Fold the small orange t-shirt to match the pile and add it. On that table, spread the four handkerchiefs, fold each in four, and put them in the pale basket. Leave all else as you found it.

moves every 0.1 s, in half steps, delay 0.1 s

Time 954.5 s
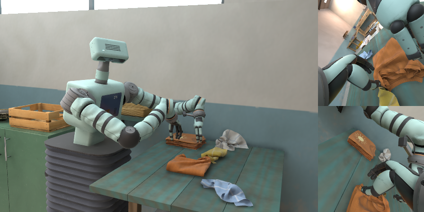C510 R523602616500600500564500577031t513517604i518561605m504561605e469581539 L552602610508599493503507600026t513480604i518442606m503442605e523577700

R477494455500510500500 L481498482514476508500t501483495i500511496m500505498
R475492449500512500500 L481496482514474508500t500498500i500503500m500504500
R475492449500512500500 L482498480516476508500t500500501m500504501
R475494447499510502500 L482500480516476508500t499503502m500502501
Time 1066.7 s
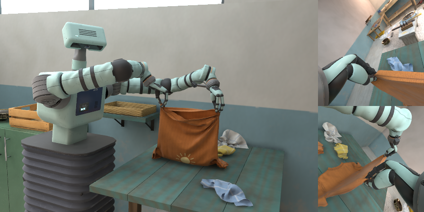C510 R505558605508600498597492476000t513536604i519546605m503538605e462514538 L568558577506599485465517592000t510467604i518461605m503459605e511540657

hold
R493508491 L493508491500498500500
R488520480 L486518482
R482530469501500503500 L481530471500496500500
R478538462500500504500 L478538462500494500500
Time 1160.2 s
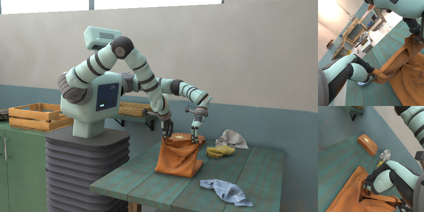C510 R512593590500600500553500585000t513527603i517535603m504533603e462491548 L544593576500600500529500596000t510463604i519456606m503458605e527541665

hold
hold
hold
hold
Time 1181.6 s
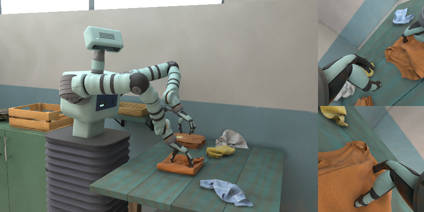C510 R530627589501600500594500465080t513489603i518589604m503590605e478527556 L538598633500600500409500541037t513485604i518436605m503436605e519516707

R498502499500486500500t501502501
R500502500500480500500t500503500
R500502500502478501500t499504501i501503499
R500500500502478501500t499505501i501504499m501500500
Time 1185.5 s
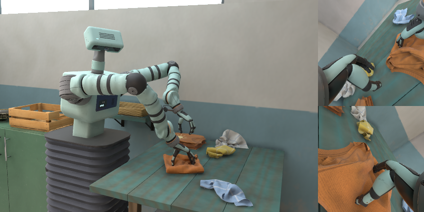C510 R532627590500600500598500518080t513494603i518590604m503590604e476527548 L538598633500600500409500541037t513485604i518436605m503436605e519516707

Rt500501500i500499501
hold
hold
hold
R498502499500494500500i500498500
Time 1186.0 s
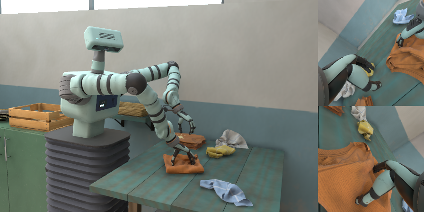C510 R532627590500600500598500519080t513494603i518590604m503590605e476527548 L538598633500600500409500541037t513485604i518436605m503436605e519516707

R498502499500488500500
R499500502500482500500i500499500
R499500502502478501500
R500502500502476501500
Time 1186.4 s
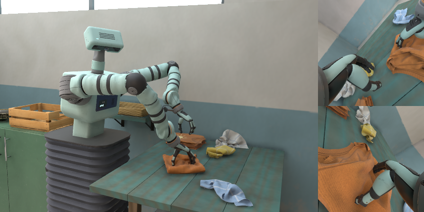C510 R532626590500600500595500530080t514494603i518588604m503590605e476527547 L538598633500600500409500541037t513485604i518436605m503436605e519516707

R500502500500476500500m501500501
R499500502500476500500t498500500i500499500
R501500503500476500500i500497500
R502502501500476500500i500496501m502499500
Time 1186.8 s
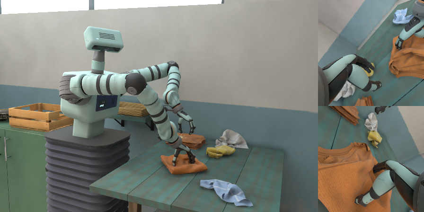C510 R533626590500600500588499547080t514493603i518587604m503590606e476527547 L538598633500600500409500541037t513485604i518436605m503436605e519516707

R499502502500476500500t498501500i500496501
R499502502500476500500i500495502
R501502503500476500500i500495501
R501502503500476500500t498501500i500495501
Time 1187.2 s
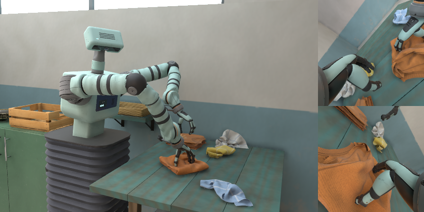C510 R534627591501600500579499562080t514494603i518583605m504589605e476528548 L538598633500600500409500541037t513485604i518436605m503436605e519516707

R499500502500476500500i500495501
R499502502502480501500t498501500i500496501m500501500
R500502500500486500500i500496501
R496500499500492500500i500496501
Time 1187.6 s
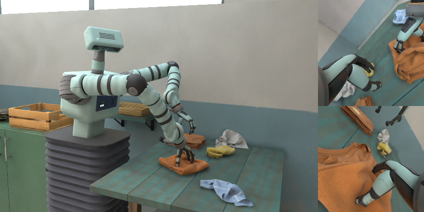C510 R534626591501600500569499572078t513494603i517580606m504588606e477528549 L538598633500600500409500541037t513485604i518436605m503436605e519516707

Rm500502500
hold
R498502499m500502499
hold
Ri500498500
Rm500502500
Ri501499500
hold
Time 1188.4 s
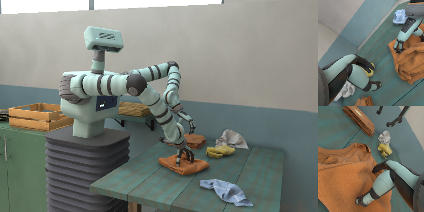C510 R534627591501600501569499573078t513494603i517579606m504590605e477529548 L538598633500600500409500541037t513485604i518436605m503436605e519516708

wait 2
R498496499
R498490499m499502500
R498484499
R496478499
R496474499t500499501i500506499m500499500
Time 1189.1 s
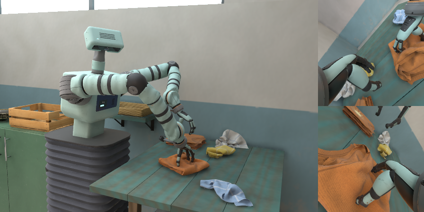C510 R534624591501600501568499573078t512494603i518578606m503591605e476526549 L539598633500600500409500541037t513485604i518436605m503436605e519516708

R496474500t501496501i500510498
R496480500i500509498
R498486499t501497500i500505499
R498492499
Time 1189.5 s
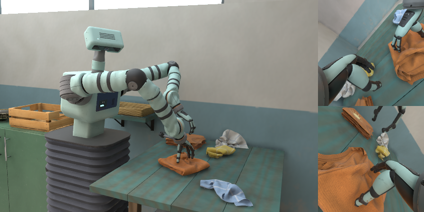C510 R534620591501600501568499573080t513490603i518588604m503590605e476522549 L538598633500600500409500541037t513485604i518436605m503436605e519516708

hold
hold
R492488499501506498500t500503501i500498501m500497500
R486480499501514498500t500509501i500492501m500491500
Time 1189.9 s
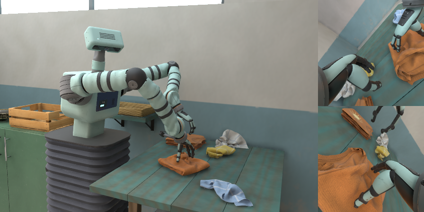C510 R534619591501600501570499572080t513490603i518589604m503589605e475521548 L539598633500600500409500541037t513485604i518436605m503436605e519516708

R479474498503522497500t500513501i500488501m500488500
R474468501504528495500t500512500i500488500m500488500
R472468500504532495500t500511500i500489500m500488500
R471472502504532495500t500504500i500499500m500498500e485484477
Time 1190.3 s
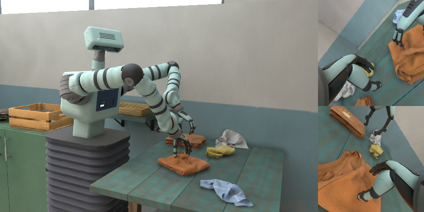C510 R529613591505600503583495556057t513505604i518573606m503575605e472517541 L538598633500600500409500541037t513485604i518436605m503436605e519516708

R471478504504530495500t500517499i499490500m500494500e488492480
R470484505503530497500t500504500i500496500e491504479
R470492505501532496500e496514483
R470496505500532494500t500497500m500497500e500518489
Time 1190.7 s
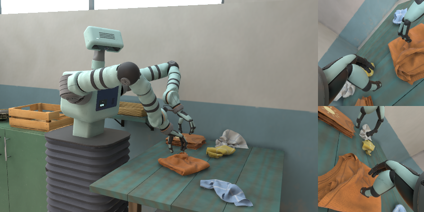C510 R523610592509600503594491534043t513512605i518568606m503569605e470517537 L538598633500600500409500541037t513485604i518436605m503436605e519516707

R468498505500530494500e503520497
R467498508500530494500e507516505
R466498510500532494500i500499500e510516513
R464498510500532494500e512516518
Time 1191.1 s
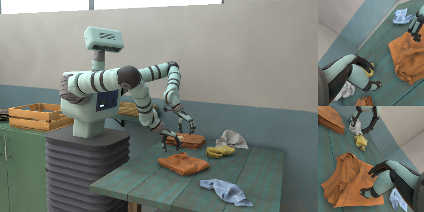C510 R516610594514599501599486510044t513511604i518568606m503567605e471521537 L538598633500600500409500541037t513485604i518436605m503436605e519516708

R464498510500530494500
R464498510500530494500
R463498511500532494500
R463500513498530495500e517528528
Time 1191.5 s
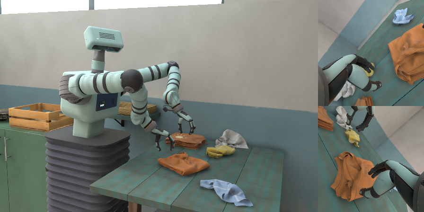C510 R509610596518598498597481486043t513511604i518567606m503567605e474525542 L538598633500600500409500541037t513485604i518436605m503436605e519516707

R470498512498524495500e513530522
R478498507500518496500e508526514
R489498502e503514508
R494498500500502500500e501504503
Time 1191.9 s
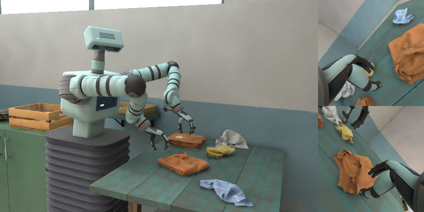C510 R504610598521598495594479473043t513511604i518567606m503567605e476530546 L538598634500600500409500541037t513485604i518436605m503436605e519516707

Re500502500
hold
L494498498t500503500i500497500m500497500
R497498501500502500500e499514497 L487508489499500497500t500506500i500494500m500494500
R499502502e498522493 L479520477497500492500i500495500
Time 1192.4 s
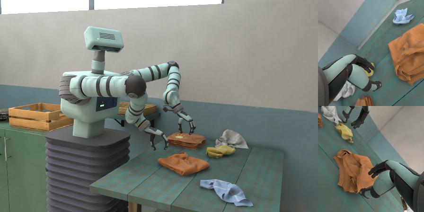C510 R504610598520598495594479473043t513511604i518567606m503567605e476531545 L538599633501600500409500541040t513487604i518434605m503434605e520517706

R501506503500504500500e499526491 L473530466495500490500
R499510502499504502500e500526496 L467538459495500490500
R499510502501504503500e500520500 L469540464494500487500
R501512503502506501500 L473538475494500487500
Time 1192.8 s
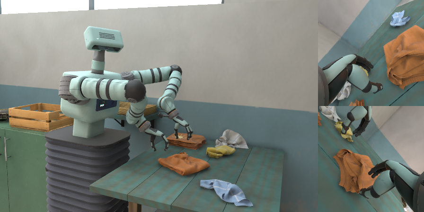C510 R504612599519598494593480470043t513511604i518567606m503567605e476536545 L532606625508600497409509541048t513491604i518430605m503430605e525526696

R500514504e501524503 L480536486495500490500
R499518504e498532495 L486534492496500494500
R499520502e496536494 L489532496497500497500
R501522503e494538493 L491530496500500496500
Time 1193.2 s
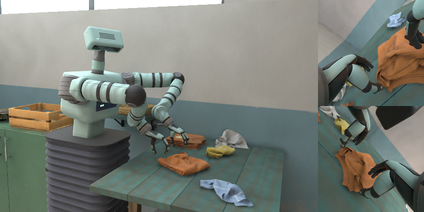C510 R505616600518598494593481468043t513511604i518567606m503567605e476542545 L529615622514599494410516540049t513491604i518430605m503430605e527535691

R502524501e494538493 L493528497500500496500
R500522500e492536493 L494524500497500497500
R498520499e492534493 L494520500
R497516501e492530493 L498518499499500497500
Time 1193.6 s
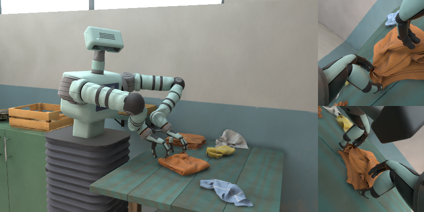C510 R506622600518598494593481468043t513511604i518567606m503567605e474550544 L528621622517598492410519540049t513491604i518430605m503430605e527541689

R496514500e490530492 L498516499501500498500
R498512499e490528494 L496512499
R498512499e490526494 L498512499
R498512499e491526495 L498510499
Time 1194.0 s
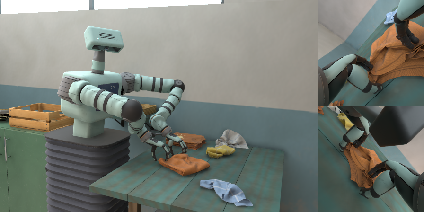C510 R506625600518598494593481468043t513511604i518567606m503567605e472556542 L528626622518598493410519540049t513491604i518430605m503430605e527544688

R498508499e492522493 L498506499
R498502499e490520492 L498502499
hold
R498502499t500499500
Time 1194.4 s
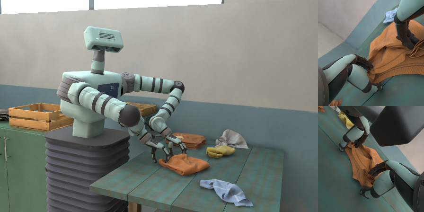C510 R506627600519598494593481468043t513512604i518567606m503567605e471560541 L528627622518598493410519540048t513491604i518430605m503430605e527545688

Lt500501501
hold
Rt500502500i500497499m500497500 Lt500496501i500503500m500503500
R501504498497500497500t500504500i500495499m500495500e496512500 L500504500498500495500t500495500i500505500m500505500
R503504497497500492500t500505500i500495500m500495500e492522499 L503504499497500492500t500496500i500505500m500505500
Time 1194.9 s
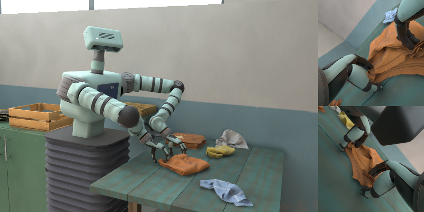C510 R506627600519598494593480468040t513512604i518565605m503565605e470561541 L528627622519598492411520540045t513490605i518433605m503432605e527545688

Ri500496500m500495500e491522496 L505506498i500505500m500505500
R506506496i500496500m500495500e491520496 L508506497t500496500i500505500m500505500
R508506495t500504500i500495500m500495500 L510506497i500505500m500505500
R508506495m500495500 L510508497i500506500m500505500
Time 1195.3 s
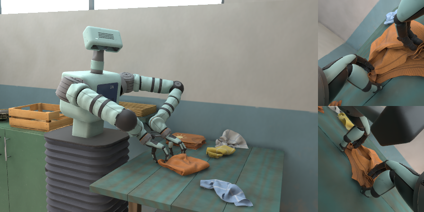C510 R506627600521597494592478468032t513515604i518560605m503559605e468564540 L529627621520598491411521540039t512490605i518439605m503438605e527545688

R506506496i500496500m500495500 L510506497i500506500m500505500
R506506496t500504500i500495500m500495500 L510506497i500506500m500505500
R508506497m500495500 L510506497t501494500i500506500m500505500
R508504497t500504500i500495500m500495500 L508506497i500506500m500505500
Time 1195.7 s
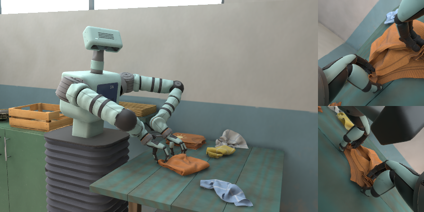C510 R508627599521597493592478468024t513517604i518555605m503554605e469564540 L530627621519598491411521540033t512491605i518446606m503444605e527545688

R506504496t500504501i500495500m500495500 L508506497t501493500i500506500m500505500
R505504498i500495500m500495500 L508506497i500506500m500505500
R505504498t499505500i500495500m500495500 L508506497t501493500i500507500m500506500
R506506496t500507500i500495500m500494500 L508506497t500492500i500507500m500506500
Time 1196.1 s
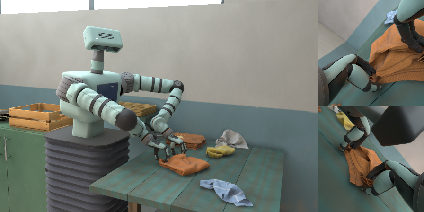C510 R509627599522597493592477468016t513520605i518549606m503549606e469563540 L531627620520598491411521540025t512488605i518453606m503450606e527545688

R506506496t500507500i500494500m500494500 L508506497t500492500i500508499m500506500
R503504497t500506500i500494500m500499500 L508506497t500491500i500507498m500506500
R503504497t500508499i500494499 L507504498t500491499m500506499
R503504497t499504499i500494498 L505504498t500491499m500506499
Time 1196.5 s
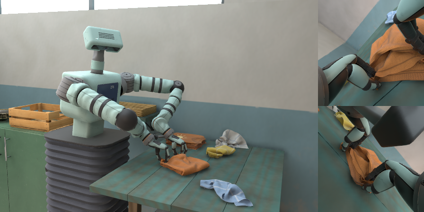C510 R510627598522597493592477468008t513524605i518543606m503545605e469563540 L533627620520598491411522540011t512482605i518460605m503457606e527545687

R503504499t501518495i499490496m501494498 Lt500491499m500505499e501500492
Rt503532486i497482490m501490495 Lt500494500m500501500
Rt505541477i496475485m501487493 Lt502482495i498510495m501505497
Lt504468487i496519489m502510494
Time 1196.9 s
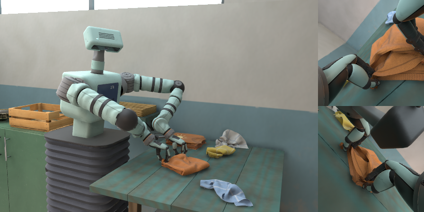C510 R511627598522597493592477468004t513526605i518542605m504544605e469563540 L533627619521597491411523540005t512478605i518462604m503460605e527544686

Rm501487493 Lt506460479i495524484m502514492
Rt505540478i497474485m501486493
Rt505540477i497474484m502486493
Lt506461479m502513492
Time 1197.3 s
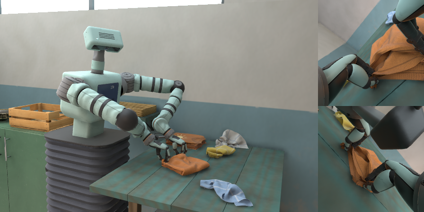C510 R511627598522597493592477468003t513526605i518541605m503543605e469563540 L533627619521597491411523540000t512475604i518463604m503462604e527544686

Rt505541477i497473484m501485492
Lt506461479
R498502499501500503500 L500500500
R498498499t506542476i496474483 L500496500501500503500
R499490497500500504500 L500490500503500503500
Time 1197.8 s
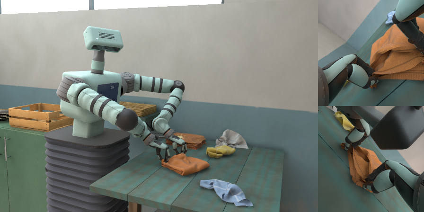C510 R511627598521597493592478468003t513526605i518541605m503542605e469563540 L533627620520597491411522540000t512475604i518463604m503462604e527544687

R499484497502500505500 L498482499503500503500t506460478
R499478497502500505500 L499476497500500504500
R499474497502500505500 L499474497502500505500
R499470497502500505500e505474493 L501470496502500505500
